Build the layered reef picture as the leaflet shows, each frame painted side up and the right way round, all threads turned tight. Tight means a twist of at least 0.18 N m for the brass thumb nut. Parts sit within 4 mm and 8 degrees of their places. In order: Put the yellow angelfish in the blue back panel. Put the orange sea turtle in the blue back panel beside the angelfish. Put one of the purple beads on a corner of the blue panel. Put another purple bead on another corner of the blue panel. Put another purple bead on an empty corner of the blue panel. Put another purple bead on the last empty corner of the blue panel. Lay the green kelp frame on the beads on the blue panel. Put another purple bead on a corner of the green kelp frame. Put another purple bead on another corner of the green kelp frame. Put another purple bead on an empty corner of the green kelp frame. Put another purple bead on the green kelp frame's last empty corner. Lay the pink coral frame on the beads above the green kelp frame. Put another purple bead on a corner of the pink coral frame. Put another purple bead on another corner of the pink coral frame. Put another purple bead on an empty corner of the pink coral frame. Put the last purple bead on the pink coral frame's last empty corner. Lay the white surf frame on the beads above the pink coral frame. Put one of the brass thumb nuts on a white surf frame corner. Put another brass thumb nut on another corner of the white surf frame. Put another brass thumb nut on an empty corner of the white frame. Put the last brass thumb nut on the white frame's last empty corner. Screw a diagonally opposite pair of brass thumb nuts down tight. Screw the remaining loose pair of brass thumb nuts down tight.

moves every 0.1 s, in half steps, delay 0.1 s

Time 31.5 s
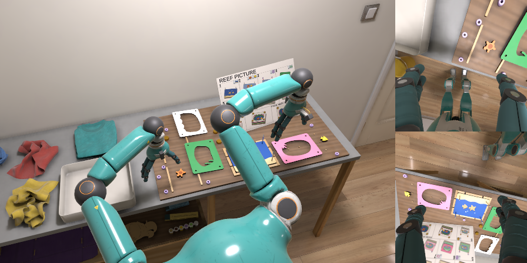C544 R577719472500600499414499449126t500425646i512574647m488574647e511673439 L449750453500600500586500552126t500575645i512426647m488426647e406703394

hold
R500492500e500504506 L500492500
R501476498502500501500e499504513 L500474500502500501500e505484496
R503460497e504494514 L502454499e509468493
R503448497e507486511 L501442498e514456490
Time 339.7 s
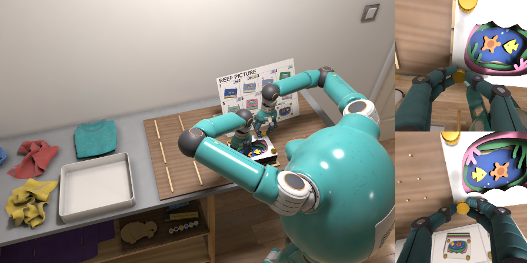C544 R564767518500600500400500506015t500485645i512516646m488517646e631717550 L531768479500600499600500509014t500515645i512484646m488482646e484687427

R501498498501594498500e498498501 L499500498500594500500e497502497
R500498500501572498500 L500500500500572500500
R501498502499562498500 L501500502500562500500
R500500500499558498500 L500500500500560500500
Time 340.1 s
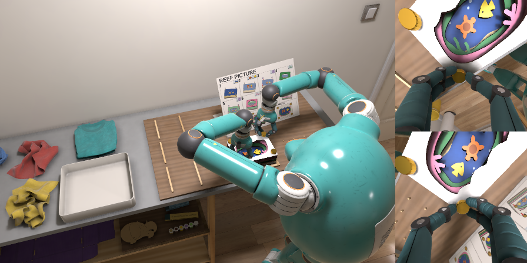C544 R564767517500600500425500566015t500485645i512516646m488516646e630717550 L531768478500600500584500447015t500515645i512484646m488483646e483687426

R500498500499558498500 L500500500500560500500
R500498500499556498500 L501500502499556498500
R500498500499538498500 L501498502499538498500
R500498500500518500500 L502498501502520499500
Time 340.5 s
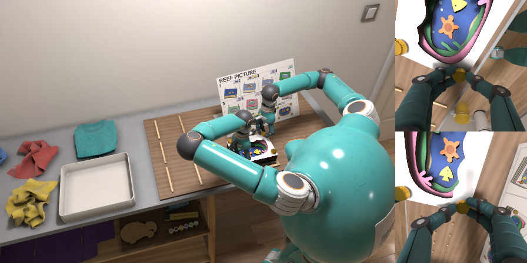C544 R564767517500600500457500590015t500485645i512516646m488516646e630718549 L531768478500600500556500417014t500515645i512484647m488484646e483688425

R502498499500506500500
L503500503
L503500503500502500500
Le503492503
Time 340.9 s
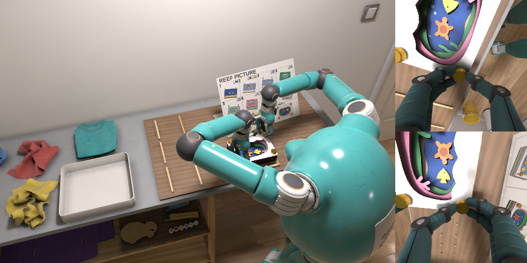C544 R564767517500600500461500592015t500485645i512516646m488516646e630718549 L530768478500600500552500415014t500515645i512483647m488484646e483688425

hold
hold
R500498500500520500500
R500498500500540500500
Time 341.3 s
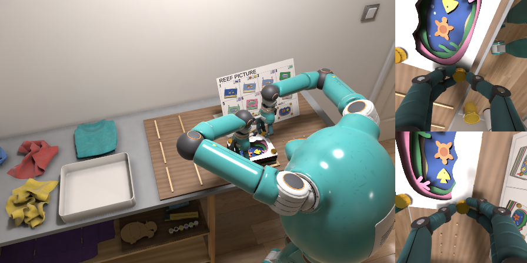C544 R564767517500600500463500593015t500485645i512516646m488516646e630718549 L530768478500600500552500415014t500515645i512483647m488484646e483687425

R500498500500546500500
R500498500498546499500
R500498500498546499500
R500498500499544498500
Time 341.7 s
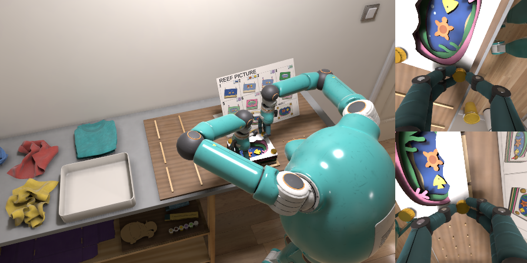C544 R563767517500600500496500600015t500485645i512516646m488517646e630719549 L530768478499600500552500415014t500515645i512483647m488484646e483687426

R500498500500530500500
R500498500500516500500
hold
hold
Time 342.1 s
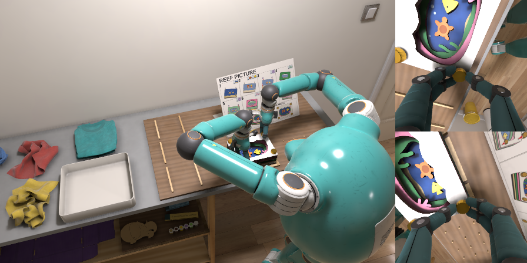C544 R563767517500600500515500599015t500485645i512516646m488516646e630720549 L530768478499600500552500415014t500515645i512483647m488484646e483687426

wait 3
R500496500
hold
hold
R500494500t500512495i500490496m500490496 L502498501499500498500t500487495i500511496m500509497
R500494500500500500500t500501500i500499500m500499500 L502496501499498498500t500500499i500501500m500501500
R498494501t500499500i500502500m500501500 Lt500501500i500499500m500499500
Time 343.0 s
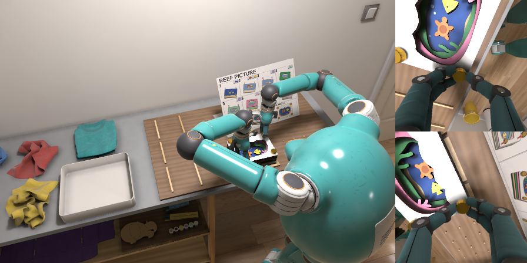C544 R563767517500600500514500599016t500484645i512516646m488517646e629719549 L530768478500600500552500415015t500516645i512483647m488484646e483687425

R500494500500498500500t500498500i500503500m500502500 L502498501500498500500t500502500i500498500m500497500
Rt500498499i500503499m500503499 L502498499500498500500t500502500i500496500m500496500
R500500500500492500500 L500500500500492500500t500503500
R500502500500458500500 L501500502500460500500
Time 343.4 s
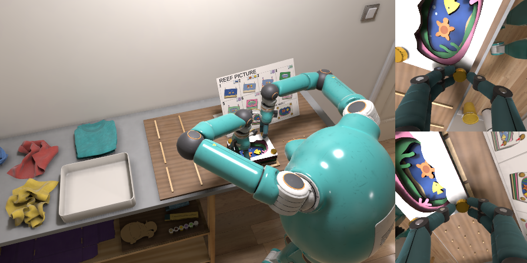C544 R563766517500600500512500599022t500481645i512519646m488520646e629719549 L531767478500600500554500416022t500519646i512480647m488480647e483687425

R502502499499420502500t500498500i500501500 L502502501500424500500t500502500
R504500501499400502500t500498501i500501501m500500501 L502500501500406500500
R504500501501396502500t500498501m500500501 L501500502500408500500t500501500e503492503
R502500501501394502500 L501500502500440500500i500500499
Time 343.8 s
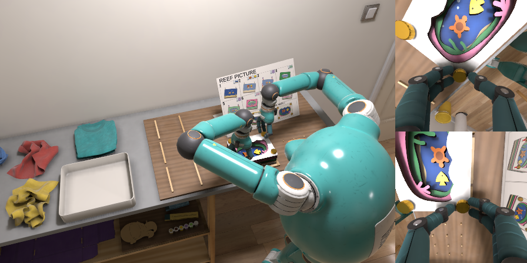C544 R564766517500600500454500589025t500479645i512521646m488521646e630718549 L531768479500600500590500457026t500522646i512478647m488479647e484687426

R502500501498400501500t500499500 L500500500500478500500t500501500
R501500502498436501500e502488501
R500500500500478500500
hold
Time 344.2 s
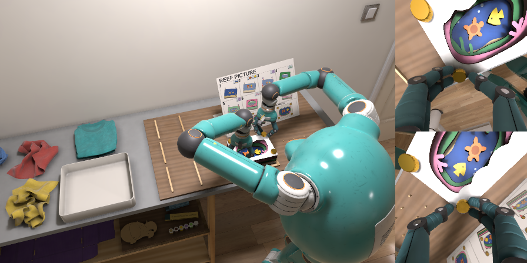C544 R564766518500600500413500550027t500478646i512521646m488521647e630716550 L531768479500600500597500474027t500522646i512478646m488479647e484686426

R500500500500500500500
R500500500
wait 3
R500502500
hold
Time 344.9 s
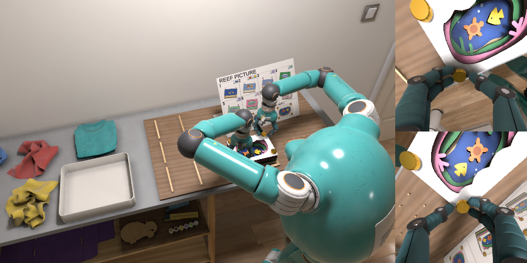C544 R564766517500600500413500549027t500478645i512521646m488521647e630716550 L531768479500600500597500474027t500523646i512478646m488479647e484686426

hold
hold
R500500500500504500500t500505500i500496500m500495500 L501500502500502500500t500495500i500504500m500505500
R501500502500506500500 L501500504500506500500
R501500502500508500500t500505500i500495500m500494500 L501500504500508500500t500495500i500504500m500505500
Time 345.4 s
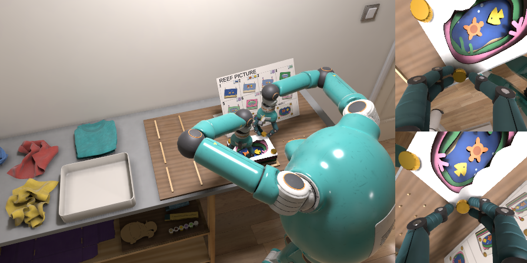C544 R564766517500600500414500551023t500480646i512520646m488519647e630716550 L531768479500600500596500473023t500520646i512480646m488480647e484686426

R502500501500512500500t500505500i500500501m500500499 L502500501500512500500t500495500i500504501m500500499
R502500499500530500500t500504498i500497499m500495498 L502500499500530500500t500499499i500504500
R502502499500550500500t500514494i500489496m500487495 L502500499500550500500t500500499i500505500
R500502500501560498500t500522489i500481492m500480492 L499502498500560500500t500494498i500504499m500504499
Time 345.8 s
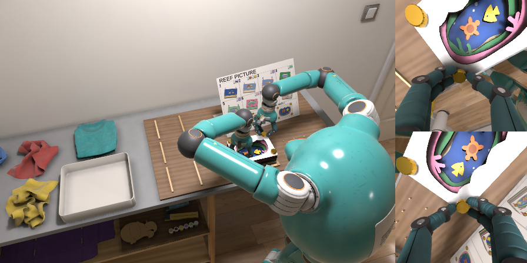C544 R564767517500600500424500565018t500483645i512518647m488518647e631717550 L531768479500600500590500456019t500518646i512484647m488480647e484687427

R499500498501560498500t500524487i500479491m500479491 L499502498500562500500t500484494i500510496m500512497
R500500500501562498500 L499500498500560500500t500475489i500516493m500519494
R502500501500558500500t500523488i500483492 L499500498500556500500t500474487i500519492m500521492e499496496
R502500501500540500500 L497500497500540500500i500517492
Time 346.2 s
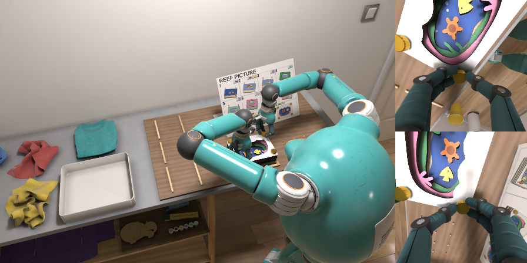C544 R564767517500600500459500591015t500485644i512516646m488517646e630718549 L531768479500600500562500421013t500515645i512488645m488481647e483688426

R502500501499522498500i500483493 L497500497500518500500i500512495m500522491
L498500499500506500500m500523490
hold
hold
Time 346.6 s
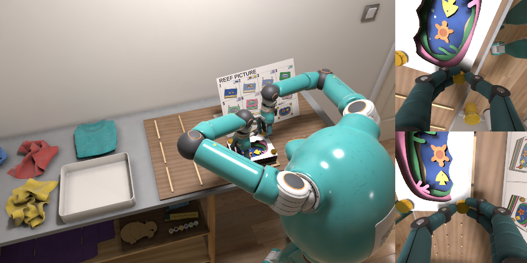C544 R564767517500600499472501596015t500485644i512516646m488516646e630718549 L531768479500600500551500414012t500514645i512490645m488481647e483688426

R501500504502518499500
R501500502502534499500
R501500502500542500500
R501500502500540500500
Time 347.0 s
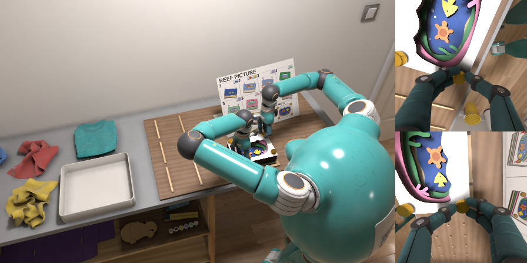C544 R564767517500600500487500599014t500485645i512516646m488515646e630719549 L531768479500600500551500414012t500514645i512490645m488481647e483688426

R501500502499528498500
R501500502499516498500i500482492m500482492
hold
R501500502502504499500
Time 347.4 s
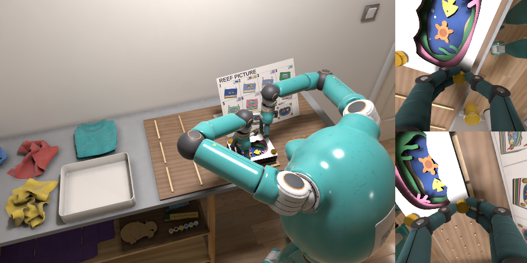C544 R564767517500600499504501600015t500484645i512516646m488515646e630719549 L531768479500600500551500414012t500514645i512490645m488481647e483688426

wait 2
R501498502t500518492i500486495m500486495 L498498499t500481491i500508497m500518493
Rt500506498i500495499m500495499 Lt500493497i500503499m500506498
Rt500499500i500501500m500501500 Lt500501500i500499500m500499500
R502498501500502500500t500498500i500502500m500502500 Lt500502500i500498500m500498500
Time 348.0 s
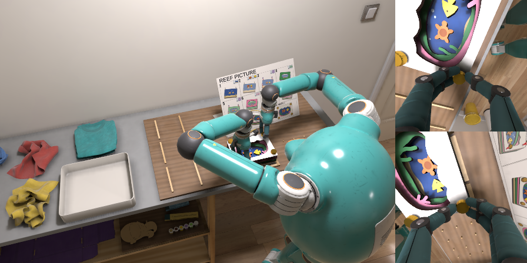C544 R564767517500600500505500600017t500483645i512516646m488516647e629719549 L531768479500600500551500414013t500515645i512489645m488480647e483687426

Rt500498500i500504500m500503500 L498498499t500503500i500497500m500497500
R500496500t500497500i500504500m500504500 L498496499t500503500i500497500m500496500
R500484500t500487500i500513500m500512500 L498482499t500513500i500484501m500489500
R502468501500498500500t500481500i500519500m500518500 L493464498500492500500t500520500i500476500m500482499
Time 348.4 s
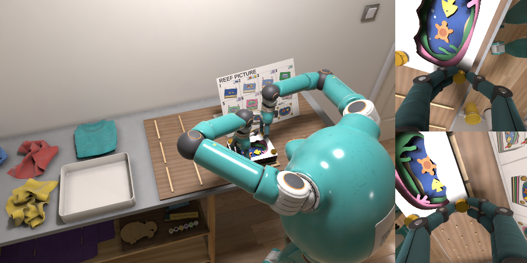C544 R564766517500600500506500600025t500479645i512521646m488520647e630718549 L531767478500600500551500414022t500519645i512485646m488476647e483687425

R523452508500486500500i500515500m500516500 L473444493500472500500t500518500i500474499m500487499
R548444516500474500500 L450434485500450500500i500486500m500493500
R572450522498466501500 L432440479500434500500t500504500i500496500m500499500
R585464524498460501500 L423452476500428500500i500501501
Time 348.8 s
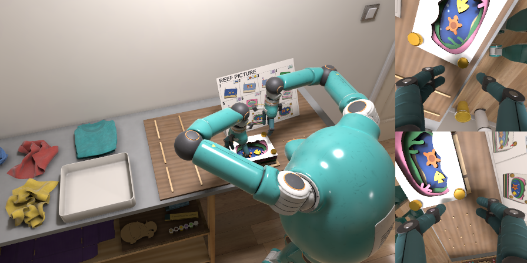C544 R571755519500600500492500600058t500462645i512537646m488537647e639711551 L523755476500600501571500430060t500538645i512461646m488462647e480680415

R593470528500456500500 L416458475500426500500e488472433
R593474528500454500500 L418460475498432501500
R590476527498458501500 L430468480498448501500
R584478527498464501500 L450478485500466500500
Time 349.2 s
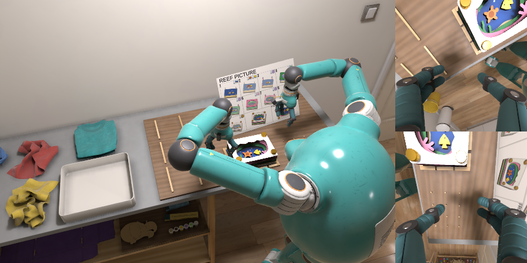C544 R591749525500600500460500592060t500461645i512537646m488538647e664701547 L506746471500600500597500475060t500539645i512462647m488462647e478675402

R568482523500474500500 L473488493500484500500
R550486515500482500500 L491496498
R525494508
R507498504
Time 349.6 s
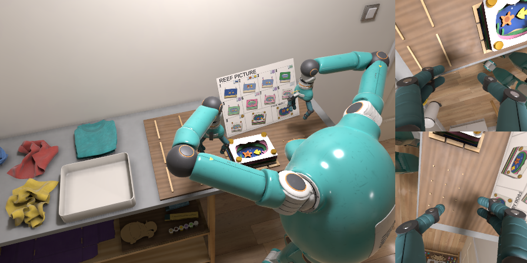C544 R605745529500600500445500583060t500461645i512537646m488538647e679690539 L501744469500600500599500486060t500539645i512462647m488462647e478675399

hold
hold
hold
hold
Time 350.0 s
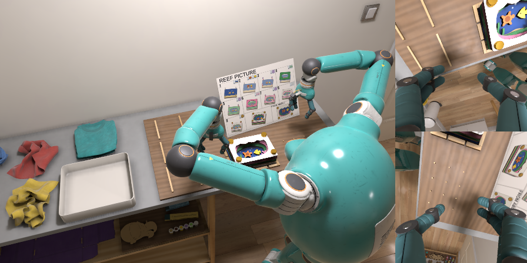C544 R605745529500600500445500583060t500461645i512537646m488538647e679690539 L501744469500600500599500486060t500539645i512462647m488462647e478675399

hold
hold
hold
hold
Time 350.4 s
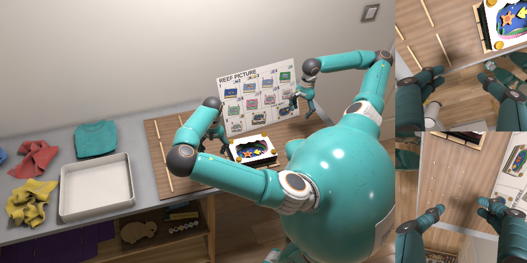C544 R605745529500600500445500583060t500461645i512537646m488538647e679690539 L501744469500600500599500486060t500539645i512462647m488462647e478675399

hold
hold
hold
hold
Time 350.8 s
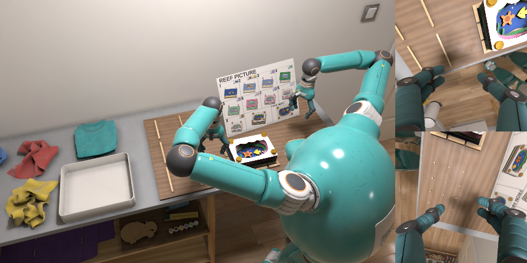C544 R605745529500600500445500583060t500461645i512537646m488538647e679690539 L501744469500600500599500486060t500539645i512462647m488462647e478675399

done
